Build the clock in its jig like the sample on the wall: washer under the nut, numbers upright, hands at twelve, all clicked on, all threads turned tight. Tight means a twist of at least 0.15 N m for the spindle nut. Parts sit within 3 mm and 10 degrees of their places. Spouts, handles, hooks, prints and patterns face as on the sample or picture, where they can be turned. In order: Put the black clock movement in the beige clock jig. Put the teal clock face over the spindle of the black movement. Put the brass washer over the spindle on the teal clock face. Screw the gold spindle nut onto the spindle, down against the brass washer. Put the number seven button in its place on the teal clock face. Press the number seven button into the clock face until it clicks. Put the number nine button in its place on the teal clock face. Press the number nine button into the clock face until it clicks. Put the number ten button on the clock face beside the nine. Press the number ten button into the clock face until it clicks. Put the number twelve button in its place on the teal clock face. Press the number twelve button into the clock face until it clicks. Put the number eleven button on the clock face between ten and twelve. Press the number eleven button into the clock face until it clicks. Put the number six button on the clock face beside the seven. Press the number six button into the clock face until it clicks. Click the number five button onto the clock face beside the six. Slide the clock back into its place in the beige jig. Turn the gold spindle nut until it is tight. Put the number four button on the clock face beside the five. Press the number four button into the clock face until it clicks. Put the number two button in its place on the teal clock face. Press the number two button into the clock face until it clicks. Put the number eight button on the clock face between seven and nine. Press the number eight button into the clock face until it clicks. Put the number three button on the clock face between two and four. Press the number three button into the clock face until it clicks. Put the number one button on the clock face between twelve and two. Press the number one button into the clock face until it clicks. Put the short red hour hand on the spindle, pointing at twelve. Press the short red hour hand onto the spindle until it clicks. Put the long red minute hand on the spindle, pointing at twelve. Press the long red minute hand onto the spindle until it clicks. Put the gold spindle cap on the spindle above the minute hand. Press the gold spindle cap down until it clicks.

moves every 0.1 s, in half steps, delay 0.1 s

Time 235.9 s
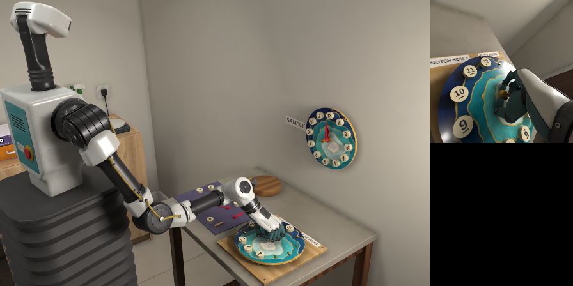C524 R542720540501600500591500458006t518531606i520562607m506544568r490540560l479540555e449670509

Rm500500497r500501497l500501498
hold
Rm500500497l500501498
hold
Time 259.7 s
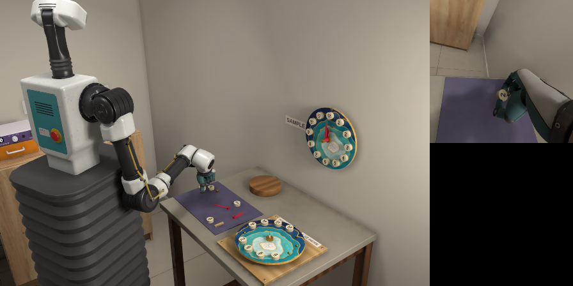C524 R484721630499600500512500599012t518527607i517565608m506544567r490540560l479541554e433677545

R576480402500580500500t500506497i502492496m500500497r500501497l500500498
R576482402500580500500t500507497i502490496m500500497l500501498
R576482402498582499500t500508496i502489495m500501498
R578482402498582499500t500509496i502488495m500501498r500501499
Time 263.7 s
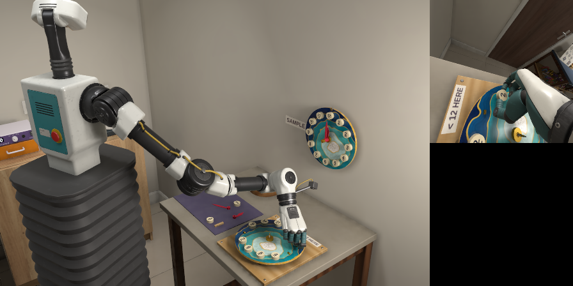C524 R563718529499600500520500402012t517527607i517565608m506545563r490543556l478542551e481651534

hold
hold
hold
Rt499503499i501495498
R496492501t500501499i501498499
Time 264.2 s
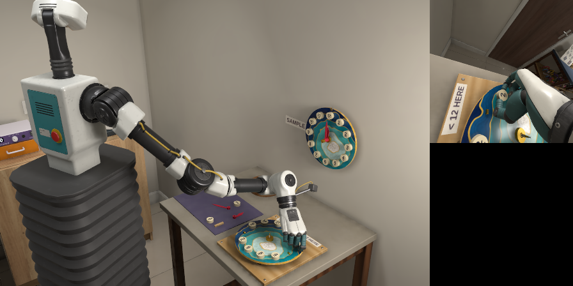C524 R563719530500600500520500402012t517527607i517565608m506545563r490543556l478542551e481651535

R496490501t500499500i500501500
R496488499t500496500i499503500
R496482499t499494500i499505499
R496478499500498500500t499492501i499508499m500499505r500500503l500499501
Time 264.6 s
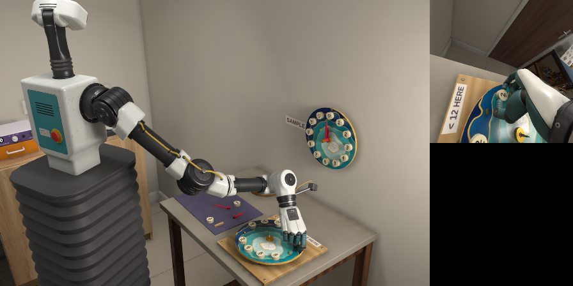C524 R563718530500600500520500402016t517525607i517567608m506545563r490543556l478542551e480651533

R499480496t499496500i499506500m500499506r500499504l500498505
R500486487t500499499i500503500m500500506r500498507l500499504
R501490475m500500506r500499504l500499503
R503494470m500500506r499501503l500500502
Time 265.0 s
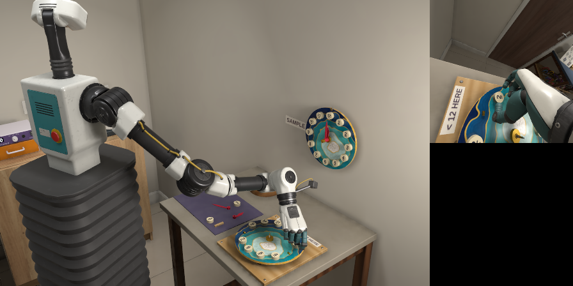C524 R563715528500600500521500402024t516520607i517573608m506544569r490541561l478540555e481649529

R501498475t500501500r500500502
R500502485r500500502l501500502
R497510495
R496518501r500500502l501500502
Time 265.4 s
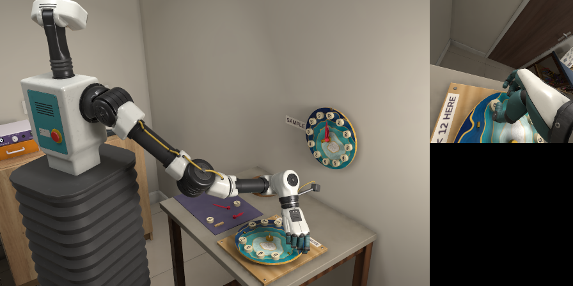C524 R564716523500600500521500402022t516521606i517573608m506544574r490541564l478540557e481649529

R496524501r500499501
R494526500r500499501
R494526498500502500500l500499501
Rt502498503
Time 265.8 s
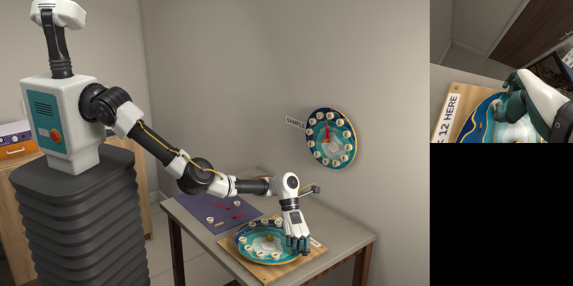C524 R564718524500600501521501402021t515523604i517573608m506544574r490540566l479540559e482649532

Rt503498503
Rt504497503
Rt504497504
R490514497t505497504
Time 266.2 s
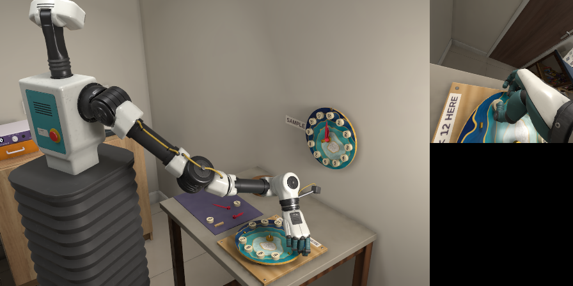C524 R565718524500600502520502402021t514522605i517573608m506544574r490540566l479539559e482649532

R490500499t505497504
R492488500t505497504
R496478501
R492468506498498499500
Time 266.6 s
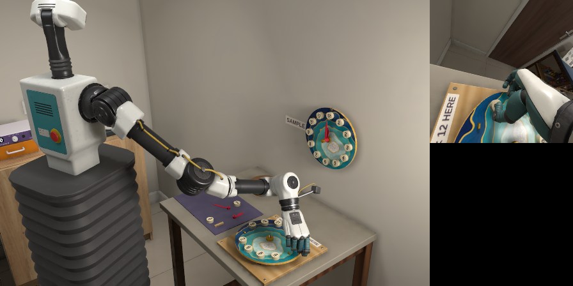C524 R564717523500600501520501402023t518520608i517573608m506544574r490540566l479539559e481648528

R481460513498494499500t499500500
R466462523498486499500t497502498
R447470536500476500500
R433478549500466500500
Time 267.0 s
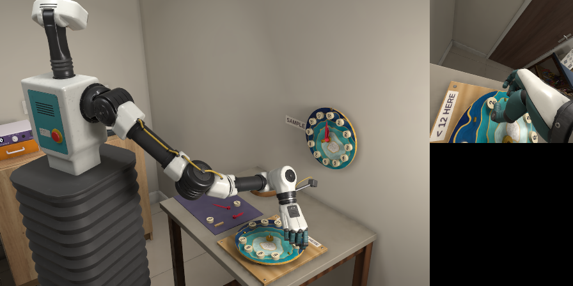C524 R560711526500600500526500404023t518520608i517573608m506544574r490540566l479539559e479645516

R416486564500458500500
R399492576499452502500
R391496582501448502500
R393498584501446502500
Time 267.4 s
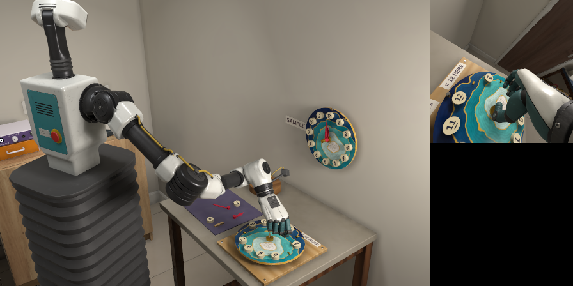C524 R543709539500600500554500416023t517521607i517573608m506544574r490540566l479539559e474640502

R395506583502446501500
R395514585502446501500
R393520584500446500500
R393522584500448500500
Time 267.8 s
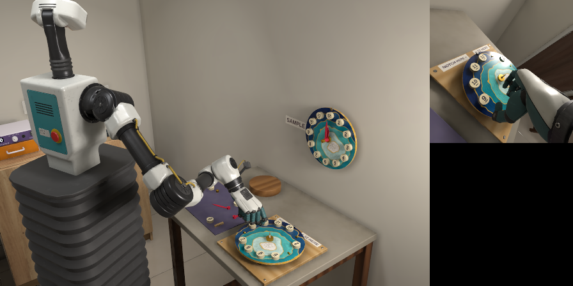C524 R522710556500600500581500441023t517521607i517573608m506544574r490540566l479539559e456655502

R395522583500448500500
R397522584500448500500
R403522577500450500500
R412520569502456501500
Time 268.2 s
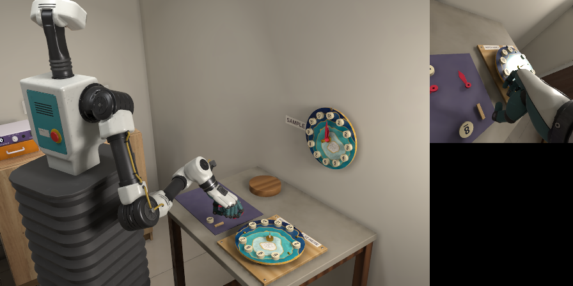C524 R501715572500600500596500473023t517521607i517573608m506544574r490540566l479539560e428671514

R434522551502466501500
R457522533500478500500
R480516517500490500500
hold
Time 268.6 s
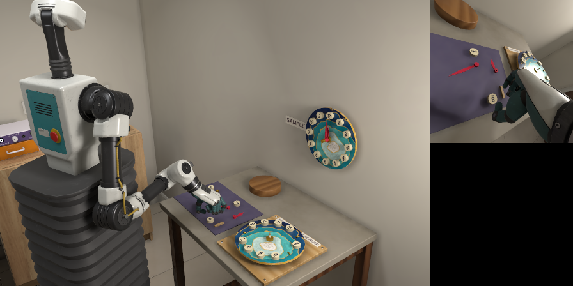C524 R489719581500600500600500493023t517521607i517573608m506544574r490540566l479539559e414673520

hold
R499498502
hold
hold
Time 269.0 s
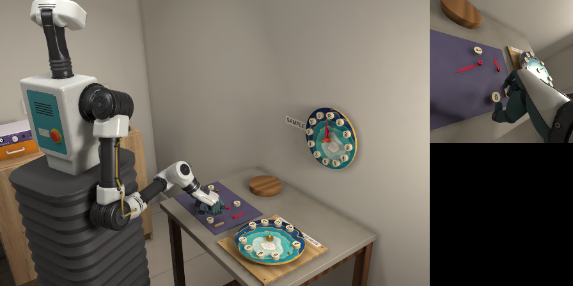C524 R489720581500600500600500494023t517521607i517573608m506544574r490540566l479539559e414673520

hold
hold
R501500502
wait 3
R501514502
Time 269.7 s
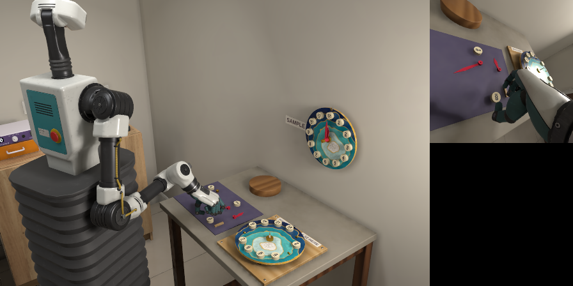C524 R490720581500600500600500494023t517521607i517573608m506544574r490540566l479539559e415673520

R501530502
R501538502
R499536504
R499522502
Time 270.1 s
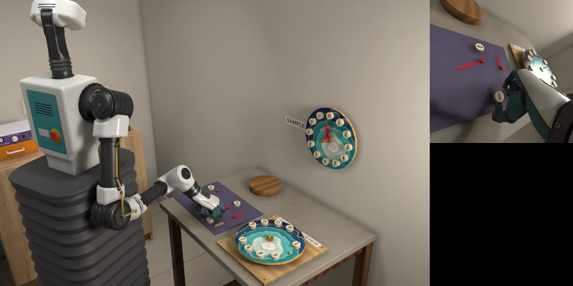C524 R490726581500600500600500494023t517521607i517573608m506544574r490540566l479539560e414674521

R498508501
hold
hold
Rt500505499i500495500
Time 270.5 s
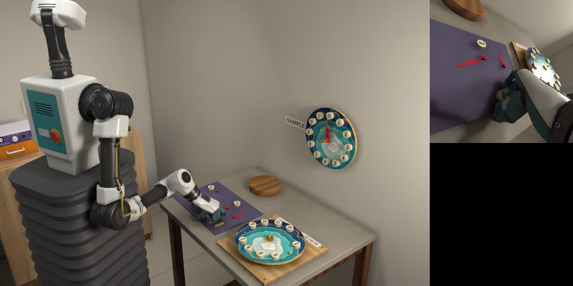C524 R490728581500600500600500494023t517521607i517573607m506544574r490540566l479539559e414674521

R499500502
Rt500504500
Rt500502500i500495500
hold
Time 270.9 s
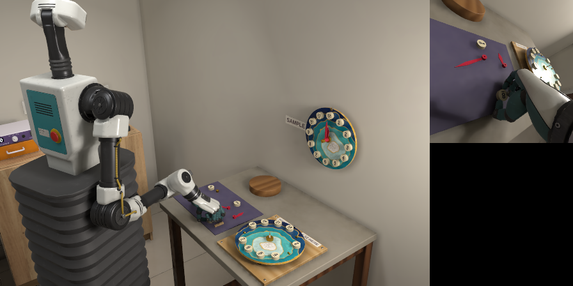C524 R490728581500600500600500494016t517526606i517569607m506544574r490540566l479539560e414674521

Rt500497500i500496501
Ri501496501
Ri501496500
Ri501495500
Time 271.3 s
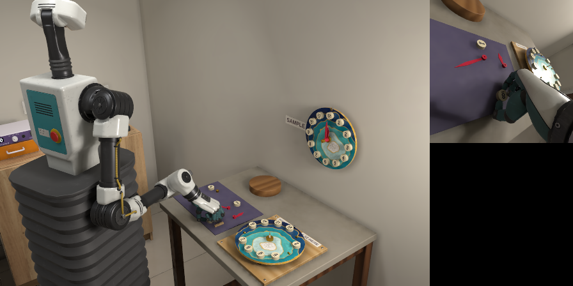C524 R490728581500600500600500494016t517523606i518564608m506544574r490540566l479539560e414674521

Rt500499500i500495500
hold
Rt500501500i499500500
Rt501506499i501497498m500500499r500500499l500501499
Rt501511497i502493496m500500497r500500497l501500497
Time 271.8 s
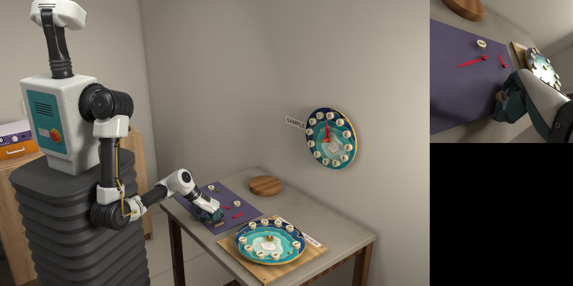C524 R490728581500600500600500494014t517523607i518562607m506544574r490540566l479539559e414674521

Rt501512496i502489495
Rm500500497r500500497l501501497
R499490502498498501500t500511496i502487494m500500497r500500497l501500497
R500474500497494503500m500500497
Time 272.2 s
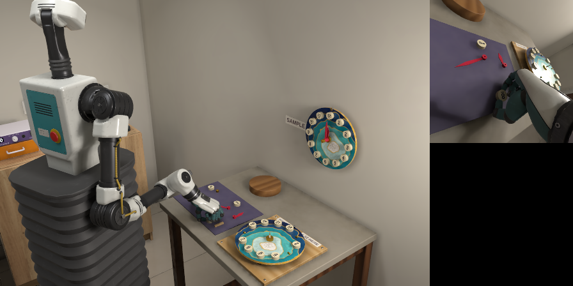C524 R490728581500600500600500494012t518526607i518563608m506544570r490540562l479540556e414674521

R501462498491484508500t500510495m500500497r500500497l500500498
R498462493482468518500
R497466491471454527500m500500497r500501497l500501498
R495470488462446528500
